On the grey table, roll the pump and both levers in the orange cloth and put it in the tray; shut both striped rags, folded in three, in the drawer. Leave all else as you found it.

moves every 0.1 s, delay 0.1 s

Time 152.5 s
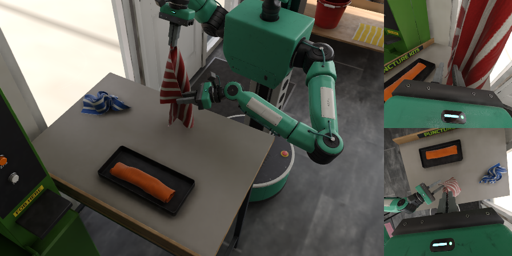C548 R484670501484594471412500548003e459635604 L487722489404527509512511599022e617727437

hold
hold
hold
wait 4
R502499499500496502500 L505498497499500498500
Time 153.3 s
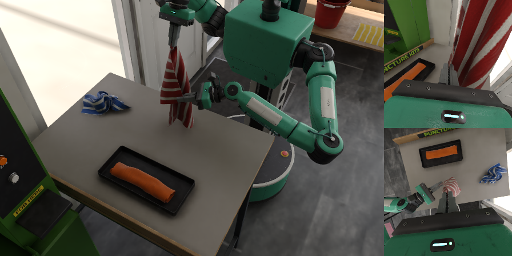C548 R484670501484594471412500548003e459635604 L487722489404527509512511599002e617727437

R503500497501491503500 L509497494498499497500
R504500495502487504500 L514496491497499496500
R504500494503485505500 L516496489496499495500
R504500493503484506500 L517495488496500494500e518475496
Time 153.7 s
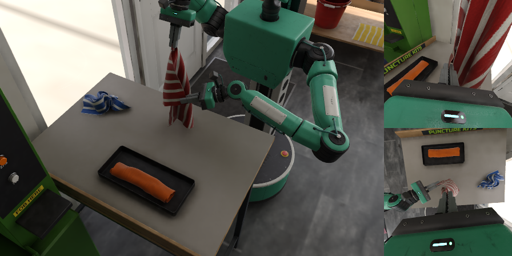C548 R485671499483594470406494532003e458635601 L492721486406532506511514598002e622721435

R504500493502483506500 L517495488496500494500e518474497
R504500494502482506500 L517495488497499494500e518475498
R504500494503482506500 L517495489497499494500e517479499
R504500493503483506500e499502492 L516494489496500494500e515482500
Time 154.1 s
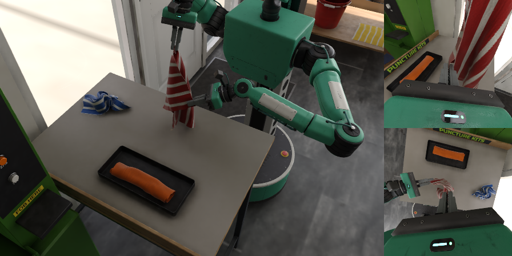C548 R486671496483594469401484506003e458636597 L499719480409541504512518598002e630710434

R504500493502484505500e500504490 L516495489496500494500e514484500
R504500494502484505500 L515494490496499494500
R503500495503484506500 L515493490496499494500
R503500495503485506500 L514493490497500494500
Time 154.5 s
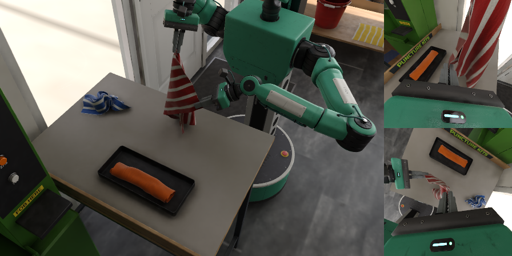C548 R487672493483593469405476482003e458637593 L505717475413549500513522597002e636704435

R504500494502485506500 L514493490497500495500
R504500493502484505500 L514493490496499495500
R503500494502484505500 L514492491496499495500
R503500494503484506500 L513492491496500494500
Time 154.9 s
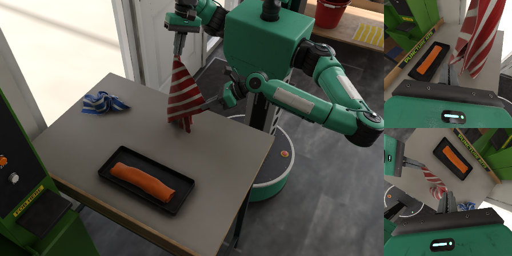C548 R489672490483593468414470460003e457639590 L511714471417555497514526596002e641699436

R503500494503484506500 L513492490496500494500e509486503
R504500494502484506500 L514492490496499495500
R503500495502485506500e501501492 L514491491496499495500
R503500495503485506500e502501492 L513490492497500494500
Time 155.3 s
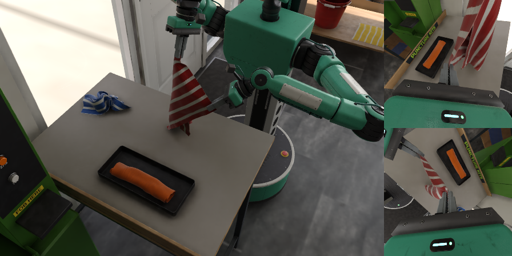C548 R490672487482593467429465439003e457639586 L517711466422562493516530594002e645694437

R503500494503484505500e501502490 L512491491497500494500
R503501494503484505500 L512491491496499495500
R503500494502485506500 L512491491496499495500
R504500495502485506500 L512490492496500494500
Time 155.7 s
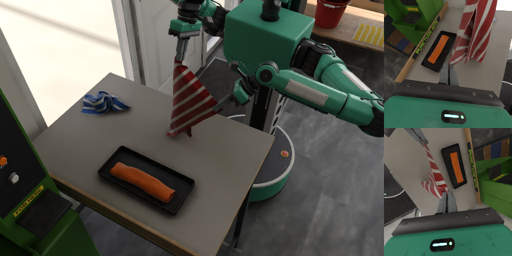C548 R491673483482593467448462423003e457640583 L522708462427567490517533593002e648690438

R504500495503484506500 L512490492496500494500
R503500494503484506500 L511490492496500495500
R503500494503484506500 L511490491496499495500
R503500495503484506500 L511489491496499494500
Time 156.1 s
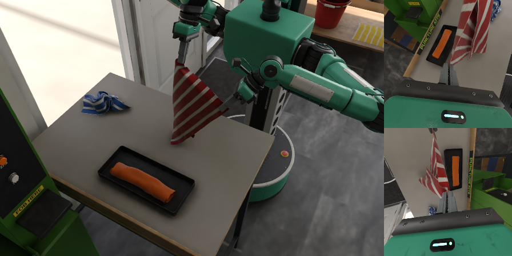C548 R493673480481592467471462412003e458642579 L527704458433572485520537591002e650687439

R503500495502485506500 L511488492496500494500
R503500495502485506500 L511489493496500495500
R503500494503485506500 L511489493496500495500
R503500494503485506500e503502491 L510489492497499495500
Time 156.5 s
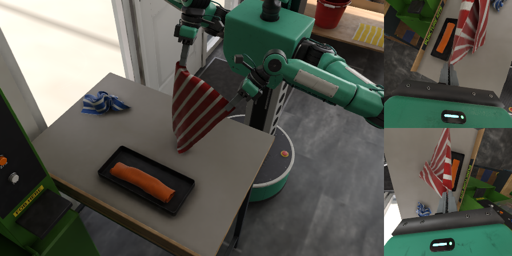C548 R494674478481592466495465407003e458643575 L531699454439577481523540589002e651683440

R503500494503484506500e503501492 L510488492497499495500
R503500495503484506500 L510488493496500494500
R503500495502485506500 L509488493496500494500
R503500495502485506500 L509488494496500495500
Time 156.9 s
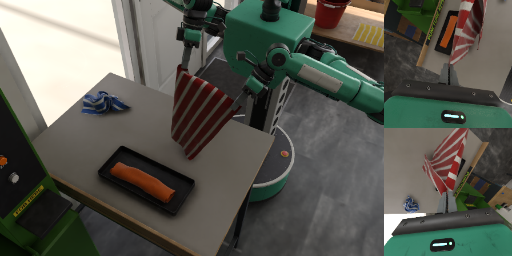C548 R495674475480592465520469407003e459643573 L536694450445581477526542587002e651680441

R503500494503484506500 L509488494496500495500
R503500494503484506500 L509487493496500495500e498488504
R503500495503485506500 L508487493496500494500
R503500495503485506500 L508487494496499494500
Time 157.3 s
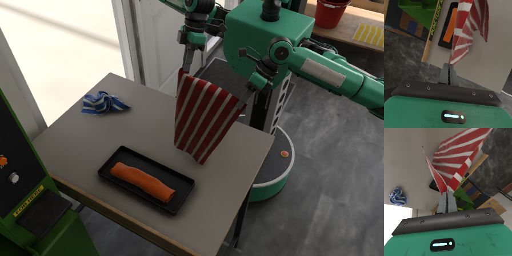C548 R497674472480592465544476413003e459645569 L539689446452583473529545585002e651675443

R503500495503484507500 L507487495496499495500
R503500494503484507500 L507486494496500495500
R503500494503483507500 L508486493495500494500
R503500494503483507500 L508486494495500494500
